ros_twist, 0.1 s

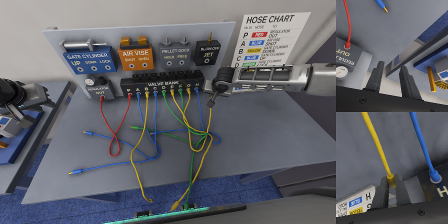R 546 -291 62, 46 -19 -86, 39 92 0, 13. L 449 380 178, 47 17 -87, -34 94 0, 30. Base. Head -7 52. Camera 115 -9 513, 61 -8 -79, -12 -99 0

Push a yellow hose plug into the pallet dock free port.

right_twist: {linear: {x: -0.015, y: 0.108, z: 0.192}, angular: {x: 0.00, y: 0.00, z: 0.28}}
right_gripper: {position: 0.000}
left_twist: {linear: {x: 0.000, y: 0.000, z: 0.000}, angular: {x: 0.00, y: 0.00, z: 0.00}}
left_gripper: {position: 0.030}
cmd_vel: {linear: {x: 0.000, y: 0.000}, angular: {z: 0.00}}
head: {pan: 0.00, tilt: 0.00}
